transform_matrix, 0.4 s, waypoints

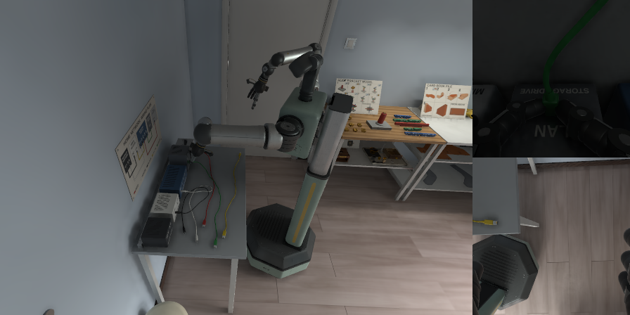R 410 -277 310, 30 14 -95, 43 -90 0, 126, tips 0 -75 145, 23 74 147, 0 74 147, -23 74 147. L 616 178 51, 42 9 -90, -25 97 -2, 7, tips 0 13 143, 23 -78 145, 0 -12 146, -23 -78 145. Base. Camera -69 1124 1016, 29 -72 -63, -91 -41 5
right matrix: 0.855 0.426 0.298 0.410 0.404 -0.905 0.135 -0.277 0.327 0.005 -0.945 0.310; gripper: 0.126; thumb: 0.000 -0.075 0.145; index: 0.023 0.074 0.147; middle: 0.000 0.074 0.147; ring: -0.023 0.074 0.147
left matrix: -0.872 -0.249 0.421 0.616 -0.234 0.968 0.088 0.178 -0.429 -0.021 -0.903 0.051; gripper: 0.007; thumb: 0.000 0.013 0.143; index: 0.023 -0.078 0.145; middle: 0.000 -0.012 0.146; ring: -0.023 -0.078 0.145
base: 0.000 0.000 0.000

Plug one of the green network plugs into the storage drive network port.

right matrix: 0.855 0.425 0.297 0.412 0.404 -0.905 0.134 -0.276 0.326 0.005 -0.946 0.309
left matrix: -0.863 -0.257 0.434 0.618 -0.237 0.966 0.100 0.178 -0.446 -0.016 -0.895 0.051; gripper: 0.000; thumb: 0.000 0.009 0.141; middle: 0.000 -0.004 0.143
